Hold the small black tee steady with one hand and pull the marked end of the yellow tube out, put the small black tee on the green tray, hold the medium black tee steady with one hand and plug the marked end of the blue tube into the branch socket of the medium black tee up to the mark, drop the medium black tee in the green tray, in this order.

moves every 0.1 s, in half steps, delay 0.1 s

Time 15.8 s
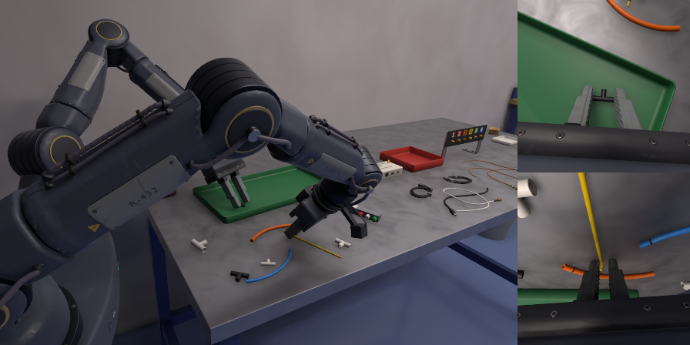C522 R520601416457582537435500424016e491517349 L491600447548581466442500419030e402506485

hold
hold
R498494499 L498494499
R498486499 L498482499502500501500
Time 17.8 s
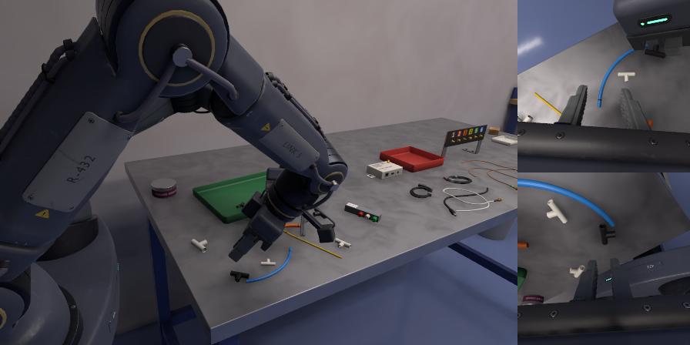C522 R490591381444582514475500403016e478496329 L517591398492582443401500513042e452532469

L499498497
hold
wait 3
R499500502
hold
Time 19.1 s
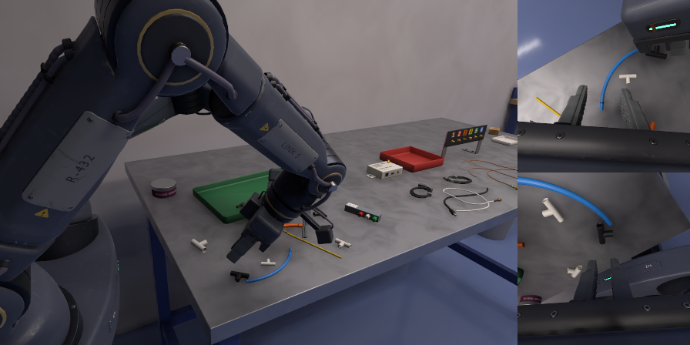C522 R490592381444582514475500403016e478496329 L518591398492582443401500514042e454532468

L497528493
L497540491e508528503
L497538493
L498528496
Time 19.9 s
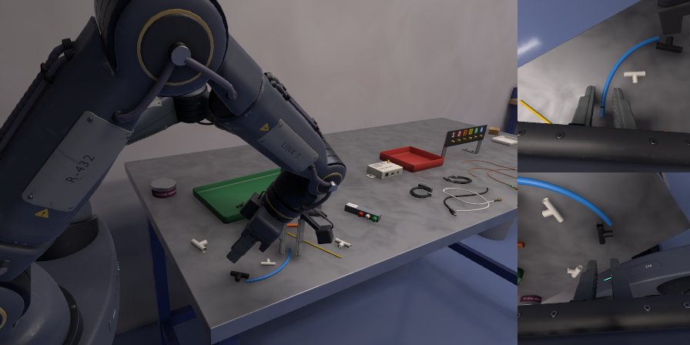C522 R490592381444582514475500403016e478496329 L518602396492582443401500514022e456538468

hold
R498500499500498500512 L499498502500500500478
hold
L498500499
hold
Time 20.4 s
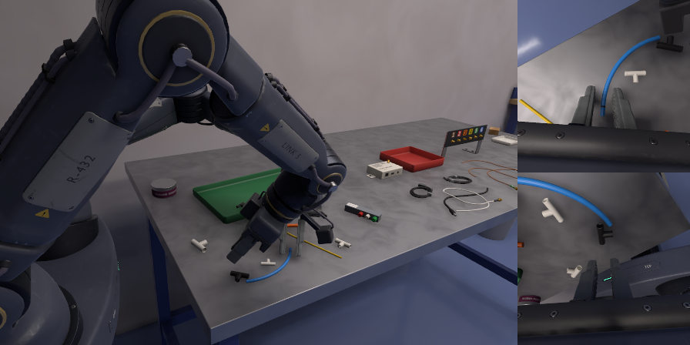C522 R490592381444582514476500403016e478496329 L518602396492582443401500514021e456538468

hold
hold
R497498501
hold
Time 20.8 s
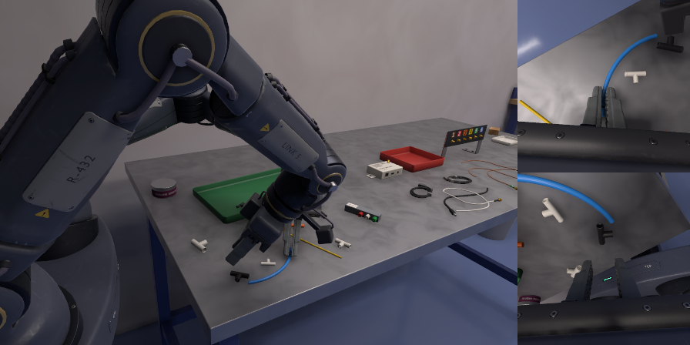C522 R490592381444582514476500403028e478496329 L518602396492582443401500514005e456538468

L497494501
L497484501
L496466499
L490442501499498502500
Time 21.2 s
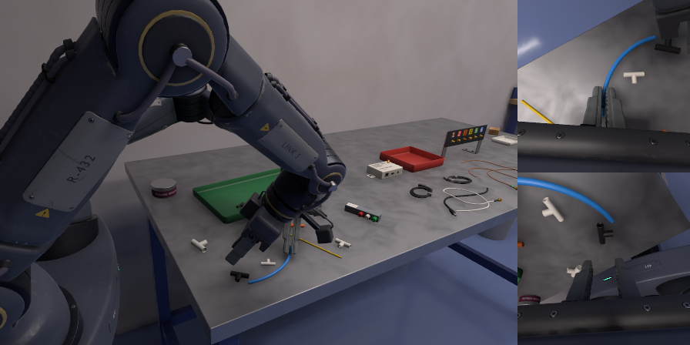C522 R490592381444582514476500403028e478496329 L518601396492582443401500514005e456538468

R498502499 L473434504499494509500
R496508499 L441444509497490522500
R494518501 L415466514495486533500
R492534502 L404482516494484539500
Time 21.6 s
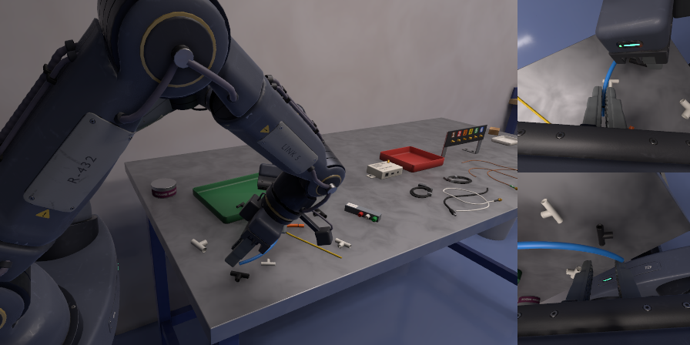C522 R489593381444582514476500403028e478496329 L509588397487580442401490508005e451530470

R492542502499500497500 L401492516493482541500
R493536500 L406496515494484539500e455498543
R496522499 L420496512495486533500
R499514497 L442496508496492524500
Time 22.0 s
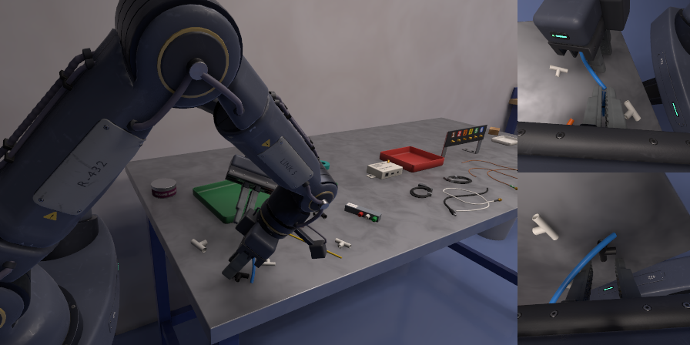C522 R488600382445582513477500403028e481499331 L490587400474572435407463497005e441527478

L466496504498496513500
R501502498
L494498501
hold
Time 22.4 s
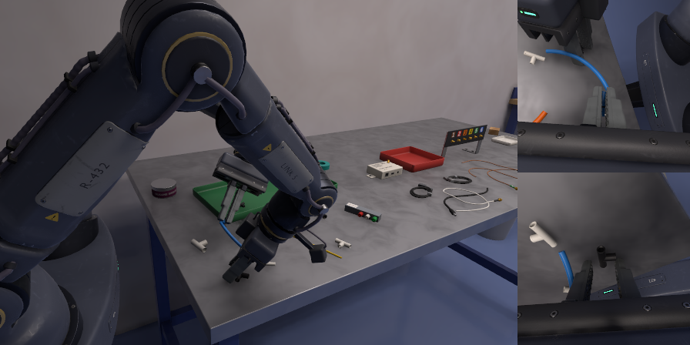C522 R488602382445582513476500403028e482500332 L484586401470569434411455494005e437526481

hold
R497500501500500500472
hold
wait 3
R498500499
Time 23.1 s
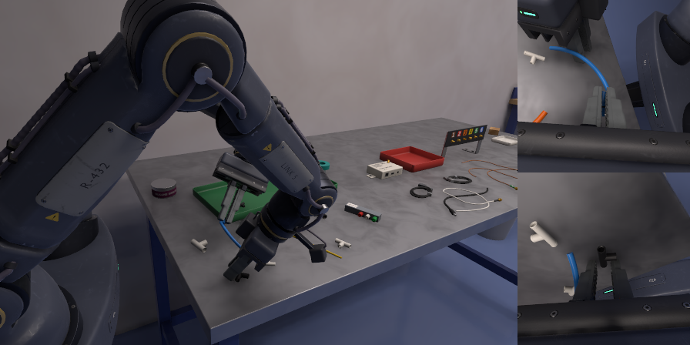C522 R488602382445582513476500403010e482500332 L484586401470569434411455494005e437526481

hold
hold
R498494499 L502498497499500502500
R498480499 L512498493497496508500
R494460501501500498500 L528496487498492518500
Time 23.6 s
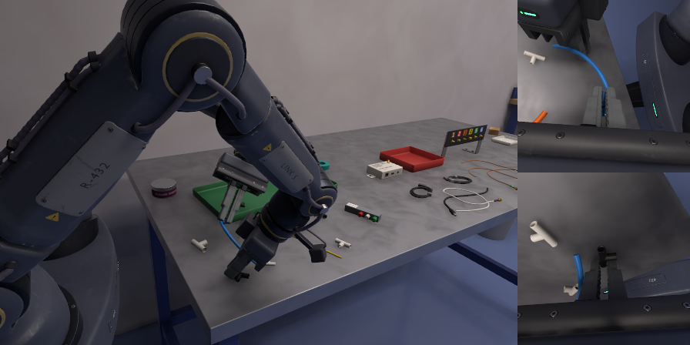C522 R488602382445582513476500403008e481500332 L484586401470568434411455494005e438526481

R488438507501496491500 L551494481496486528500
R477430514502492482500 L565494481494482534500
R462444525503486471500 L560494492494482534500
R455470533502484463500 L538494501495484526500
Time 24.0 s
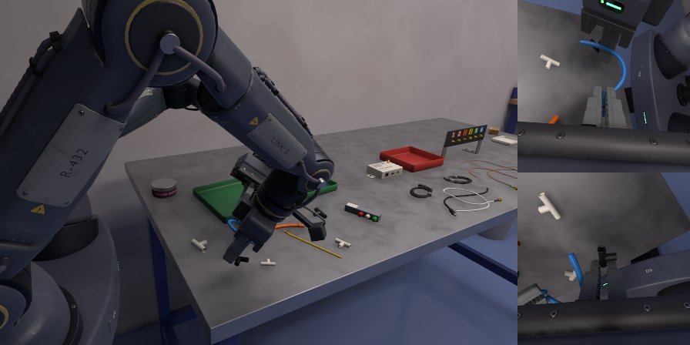C522 R487591382450586513477502403008e474493328 L493585400462560430422438489005e447532476

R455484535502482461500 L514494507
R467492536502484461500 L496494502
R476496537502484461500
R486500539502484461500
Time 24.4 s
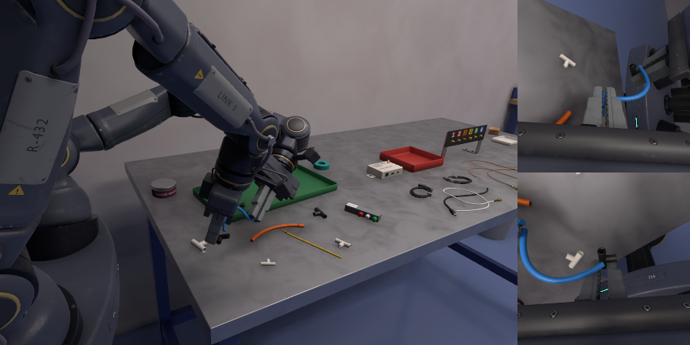C522 R479587386470595510488507401008e461484327 L499585403461555427430430485005e450536474

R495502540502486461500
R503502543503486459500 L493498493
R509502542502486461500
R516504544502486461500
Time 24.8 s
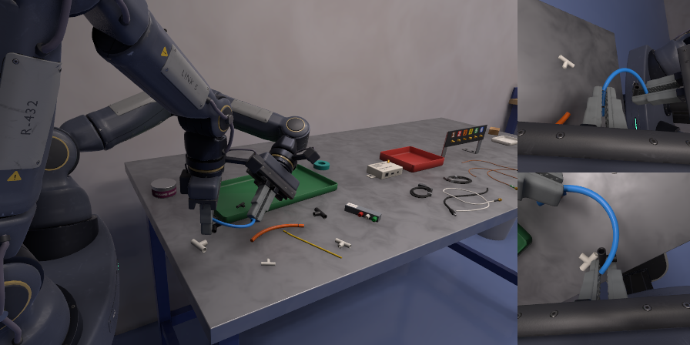C522 R476587395501600509503509400008e453481331 L498585402461555426430430485005e450536474

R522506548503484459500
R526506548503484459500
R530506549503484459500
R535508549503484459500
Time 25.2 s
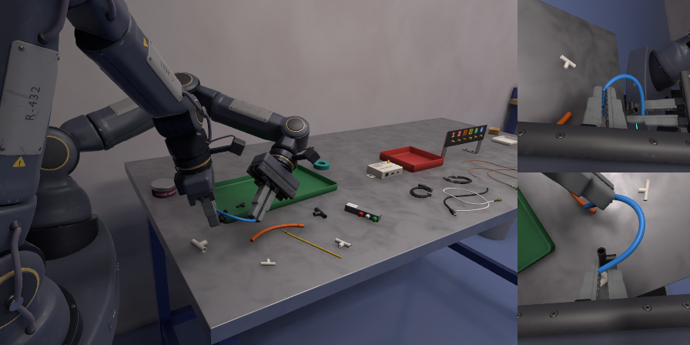C522 R480588404527595512515508402008e446480341 L499585403462555426430430484005e450536474

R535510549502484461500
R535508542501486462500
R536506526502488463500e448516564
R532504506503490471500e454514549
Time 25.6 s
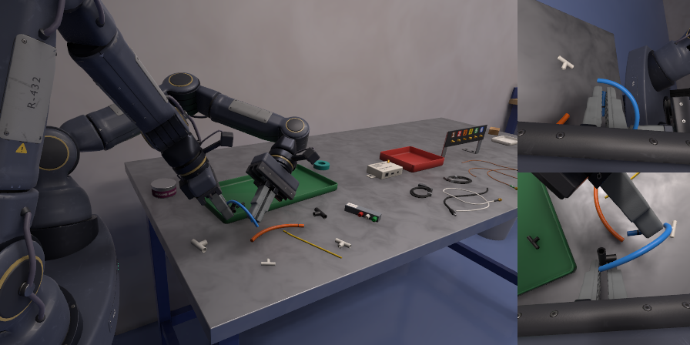C522 R486589415551584518528503404008e436482356 L498585402461554426430430485005e450536474

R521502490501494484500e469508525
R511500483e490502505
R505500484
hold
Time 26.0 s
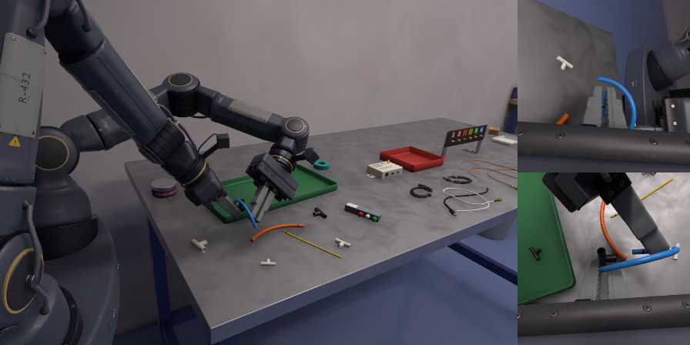C522 R490590416561577522534500406008e430483361 L498585402461554425430430485005e450536474

L496498502
hold
L497498501
L499498494
L502498487
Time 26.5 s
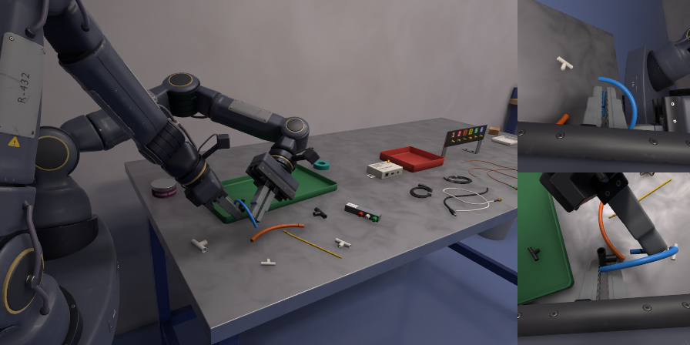C522 R491590415561576522534500406008e430483361 L498585402461554425430430485005e450536474

L504498476
L509498468
L512498463
L519496460
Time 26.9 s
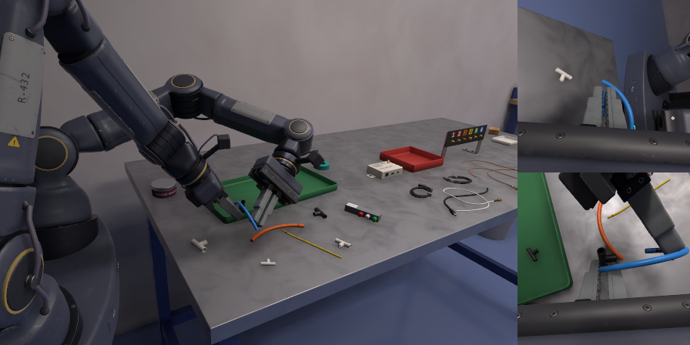C522 R491590415561577521533500406008e430483361 L500584396460554426430430486005e453536471

L532490461
L545484465
L553480470
L552480475
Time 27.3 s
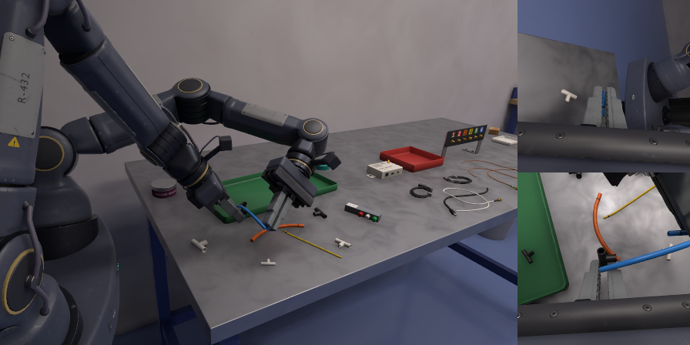C522 R491590414561577521533500405008e430483361 L508582390460554426430429486005e458538464

L537486488
L519492493
L508496495
hold
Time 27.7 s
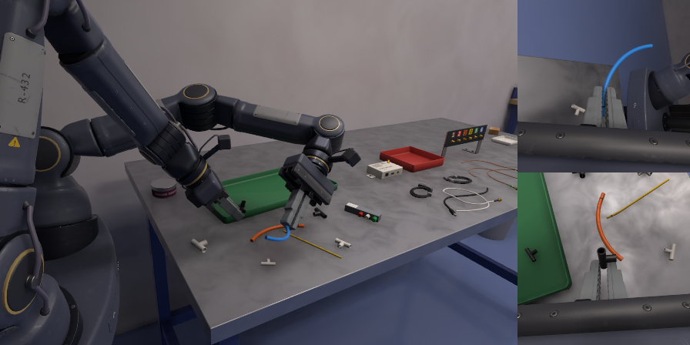C522 R491590415561577521533500406008e430483361 L515580387461554426430430485005e463540455

L498498499
hold
hold
hold
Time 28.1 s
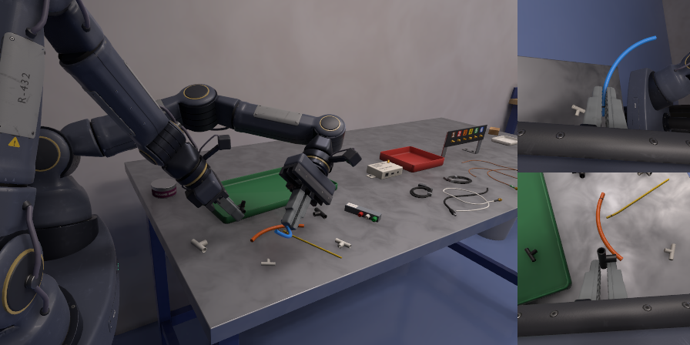C522 R491590415561577521533500406008e430483361 L515580387461554426430430485005e464540455

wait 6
L491502503
L479506510502498501500
L461510520502496501500
L448516528502496501500
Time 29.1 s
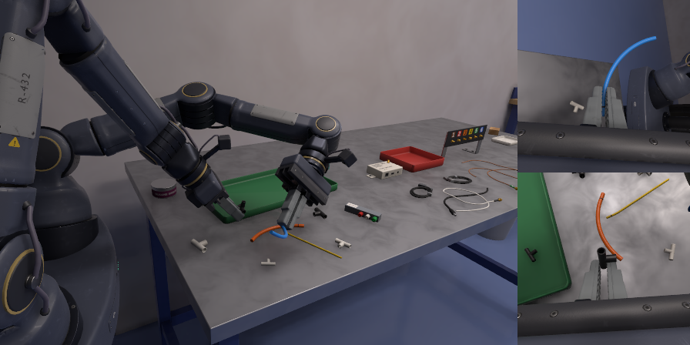C522 R491590414561577521533500406008e430483361 L512581389461555426431429484005e462539457

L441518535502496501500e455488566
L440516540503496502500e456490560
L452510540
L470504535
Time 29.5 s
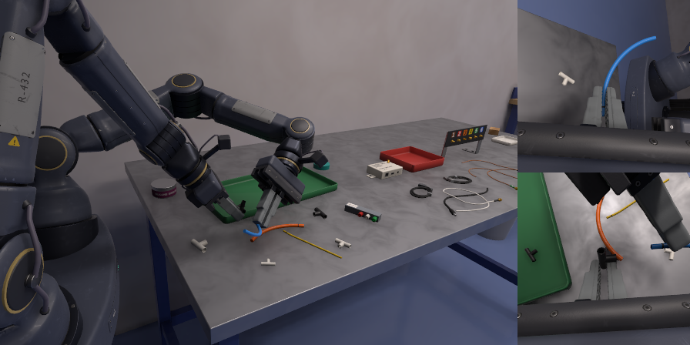C522 R491590415561577521533500406008e430483361 L500584397463555426432429481005e453536470

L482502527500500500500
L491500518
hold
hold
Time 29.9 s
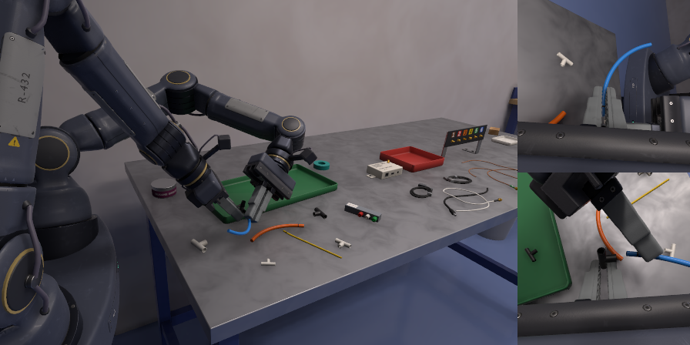C522 R491590415561577521533500406008e430483361 L497585402463555425432429481005e448534475

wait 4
L499498497
hold
hold
hold
L498500499498496499500
L498500499495490497500
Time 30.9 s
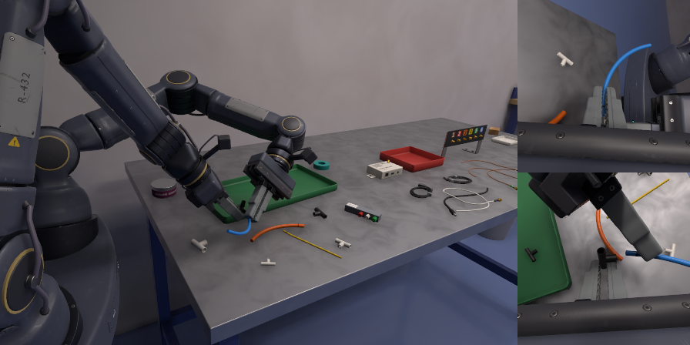C522 R491590415561577521533500406008e430483361 L497585402463555425432429481005e448534475

L498498499489484495500
L498498499486480496500
L498498499488482497500
L498498499491488496500
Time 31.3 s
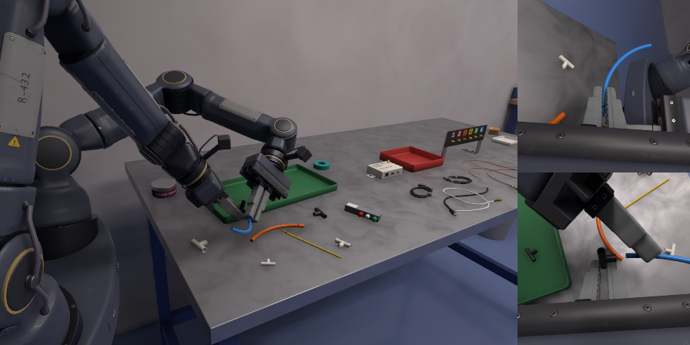C522 R491590415561577521533500406008e430483361 L497585402472551419432429479005e444535480

L499498497
hold
hold
hold
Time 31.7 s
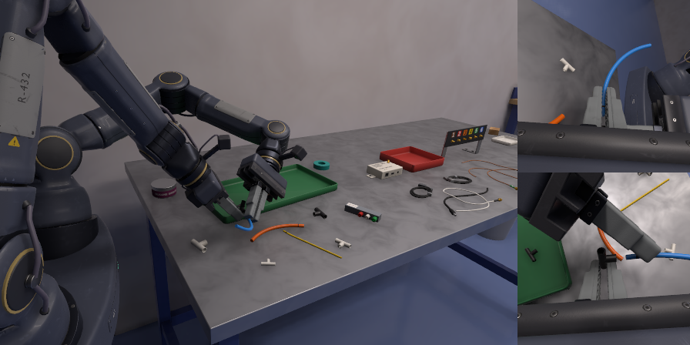C522 R491590415561577521533500406008e430483361 L497585402478548415432430478005e441536483

L496500502
L495500508
L495498511498500499500
L493498510498502499500
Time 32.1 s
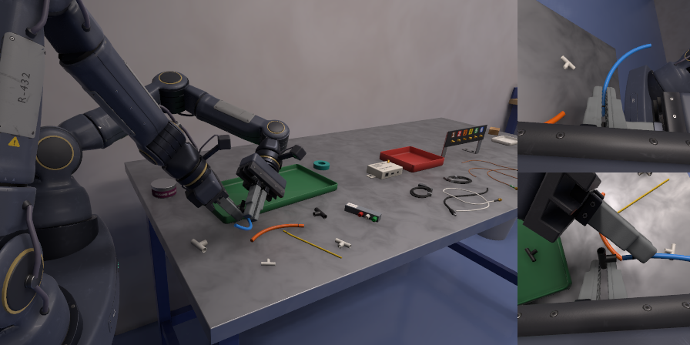C522 R491590415561577521533500406008e430483361 L497585403478548415432430478005e441536483

L495500508
L497500505
L498498503
L498498503
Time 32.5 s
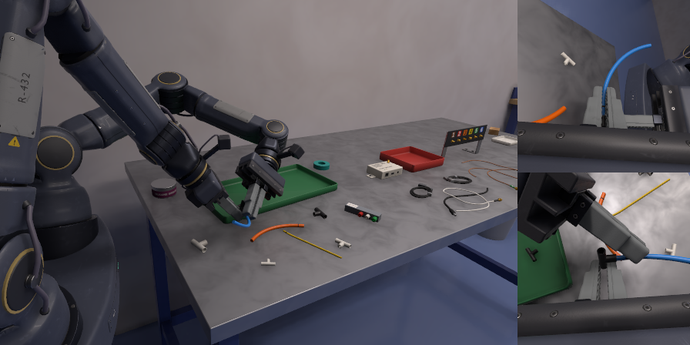C522 R491590415561577521533500406008e430483361 L496585405477547415432430479005e440536484

hold
L497500501
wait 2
R502498494 L497500501
R503498492498502499500 L498500503502500501500
R504498491 L497500505
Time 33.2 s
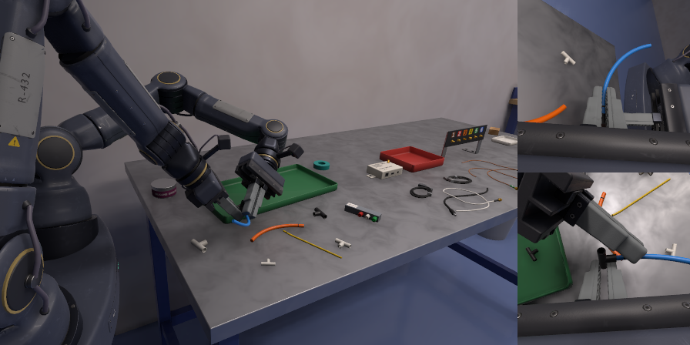C522 R491590415561577521533500406008e430483361 L496585406477547415432430479005e439536484

R504500491498504499500 L496500507
R505500489 L496500507
R504500486 L495500508503502499500
L495500511
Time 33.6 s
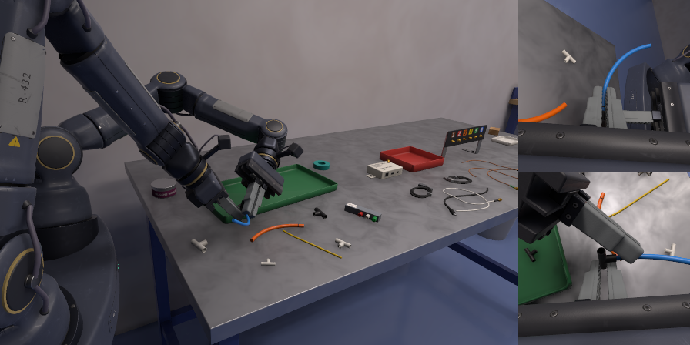C522 R491590415561577521533499406008e430483361 L496585406478547415432430479005e439536485

R504500486498506499500 L494500513503502502500
R506500487
hold
hold
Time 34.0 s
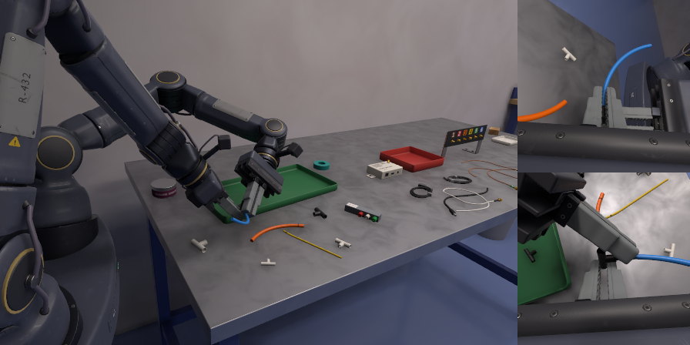C522 R491590415561577520532499405008e430483361 L495585407477547415432429479005e439536485

R502500489500502500500 L497500505
R502498494 L496500502500500500500
R499498497500500500500 L498500499
R498498499 L498498496
R498498499
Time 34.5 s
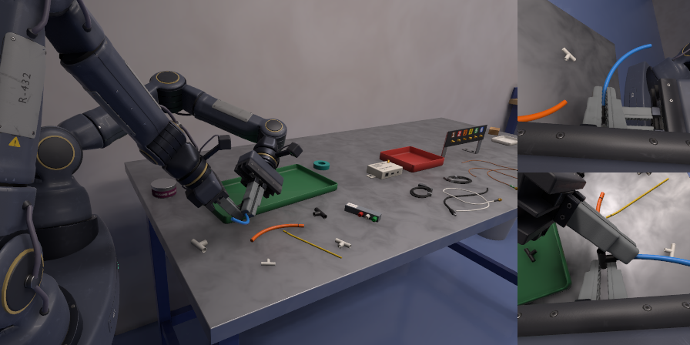C522 R491590415561577521533500405008e430483361 L495585407477547415432429479005e439536485

hold
R499498502501498498500
hold
hold
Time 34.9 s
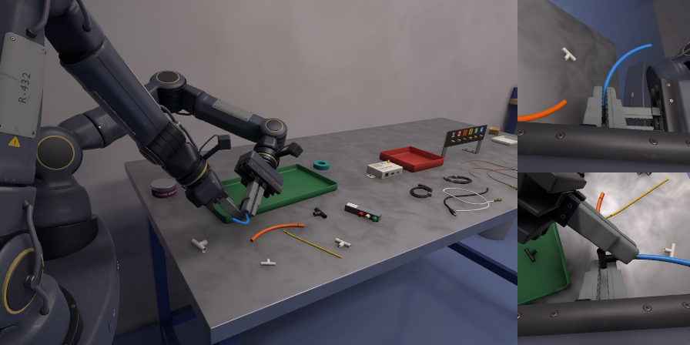C522 R491590415561576521533500406008e430483361 L495585407477548415432430479005e439536485

R498498499500500500514
hold
hold
hold
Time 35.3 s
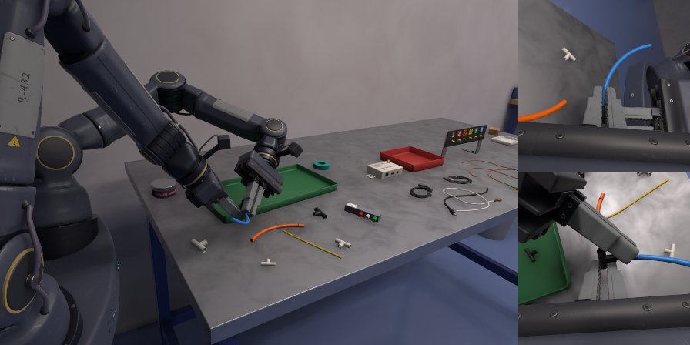C522 R491590415561576521533499405008e430483361 L495585407477548415432429479005e439536485

hold
hold
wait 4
R497496498
R486484493
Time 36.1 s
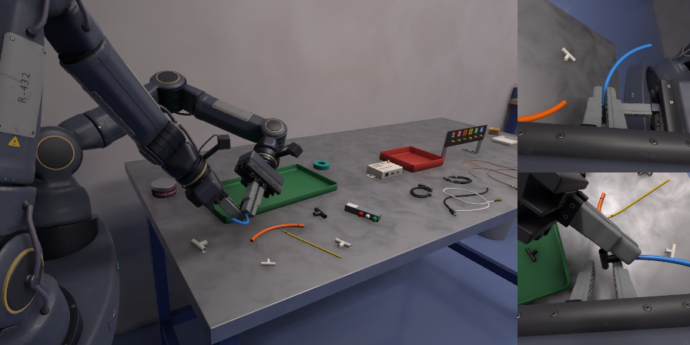C522 R491590415561576521533499406022e430483361 L495585407477547415432429479005e439536485

R472472489 L500500500
R464464486 L501500513502500494500
R469466489 L506498530503500488500
R481478492 L513498561506500480500
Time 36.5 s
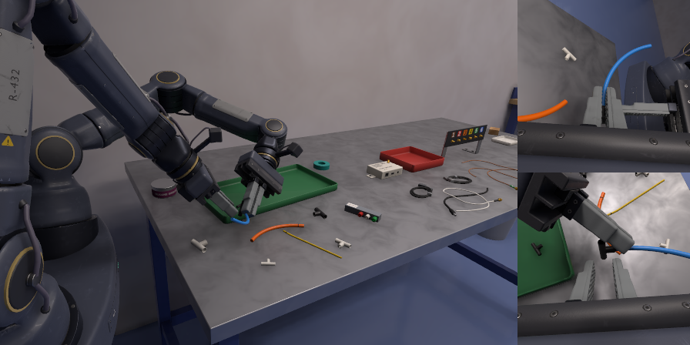C522 R486585413561576521533500406022e428481355 L496585408478548415431430479005e438536485

L520498587510500473500
L525498605512500467500
L525496605512500467500
L526496610512500467500e471504519
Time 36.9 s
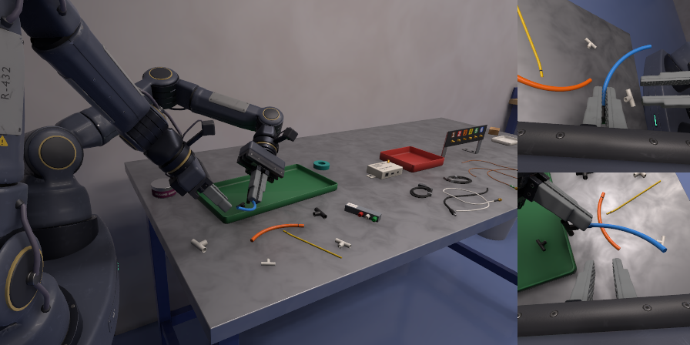C522 R484583412561576521533499406022e428479352 L499585425487556418420446475005e432534489

L526496610513500465500e474508519
L526496610513500465500
L526494610513502465500
L525494607513502465500
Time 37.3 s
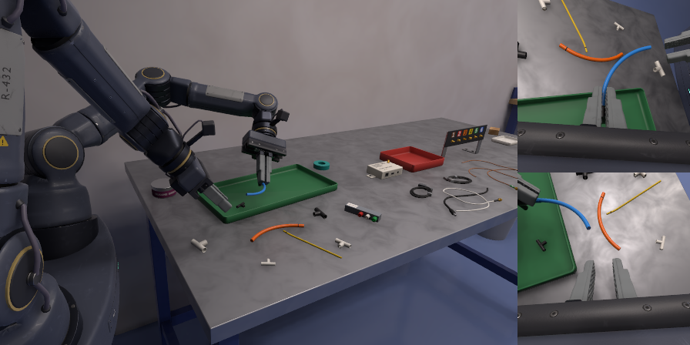C522 R484583412561576521533499406022e428479352 L505584449502565424409470471005e426535492

R499498497 L526498606512500467500
L523516596511500469500
L519536577509500475500
L510552543505498484500
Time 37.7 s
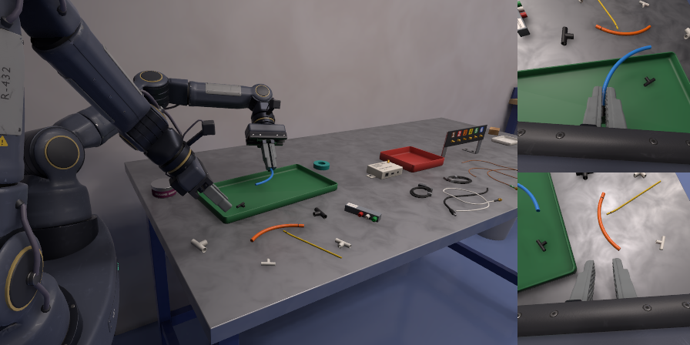C522 R484583412561576521533499406022e428479352 L510585472518569429404495471005e424538494

L503558514
L499542497
L499520497
hold
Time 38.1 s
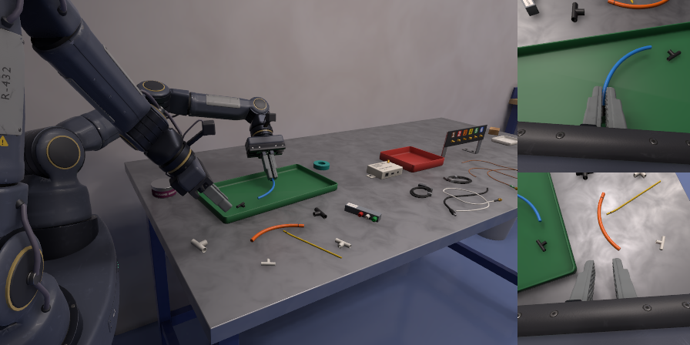C522 R484583412561576521533499406022e428479352 L512596478523569431405502470005e424544496

hold
L498498496
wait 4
R501498496
hold
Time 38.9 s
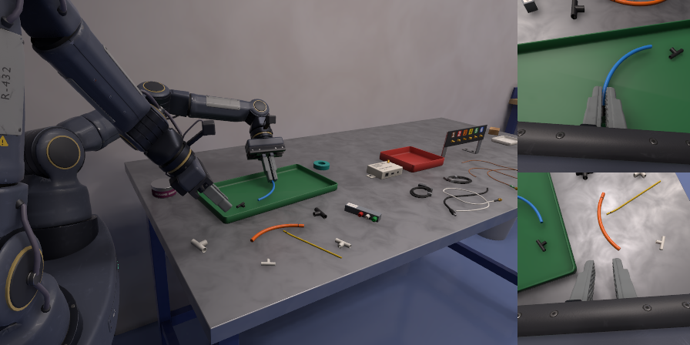C522 R484583412561576521533499406022e428479352 L512597478523569431405502470005e424544496

hold
hold
L499498497500500500518
hold
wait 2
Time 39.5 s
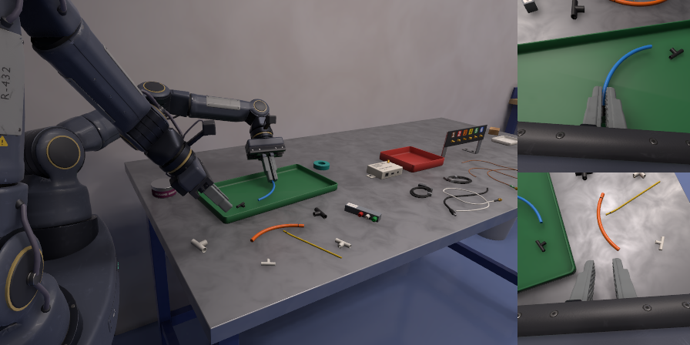C522 R484582412561576521533499406022e428479351 L512597478523569431405502470005e424545496

hold
hold
L498490499
L498478499
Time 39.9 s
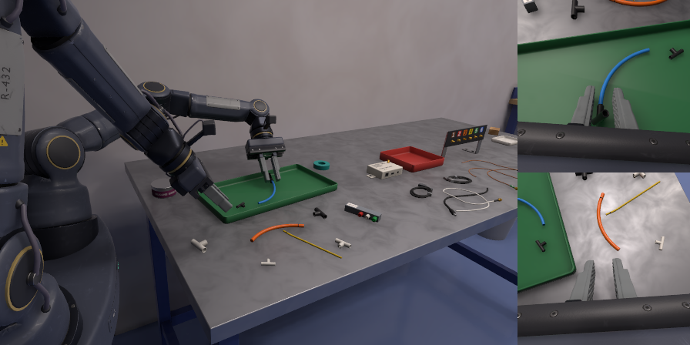C522 R484582412561576521533499406022e428479351 L512597478523569431405502470023e424545496

L493456496
L487432491
L477416487e476458501
L467416481
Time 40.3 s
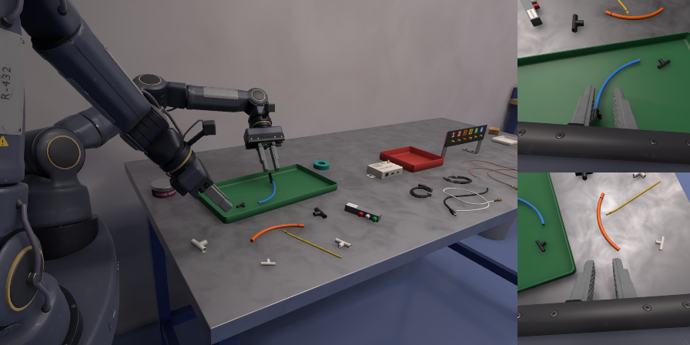C522 R484582412561576521533499406022e428479351 L511588478523569431405502470023e422540496

L467430481500502500500
L477452485
L486472488
hold
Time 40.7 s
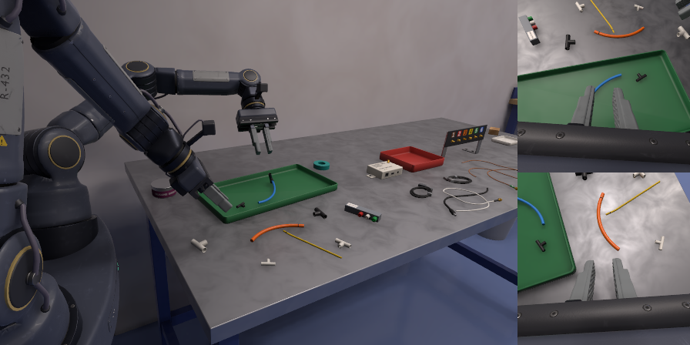C522 R484582412561576521533499406022e428479352 L505573474523569431404502471023e416531495

hold
hold
hold
hold
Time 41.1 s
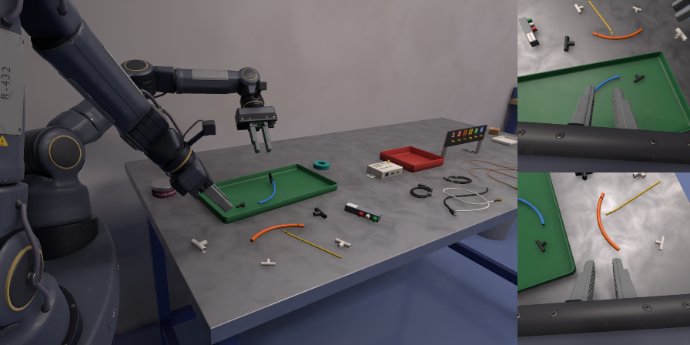C522 R484582412561576521533499406022e428479352 L504573474522569431404502471023e415530495

hold
hold
hold
hold
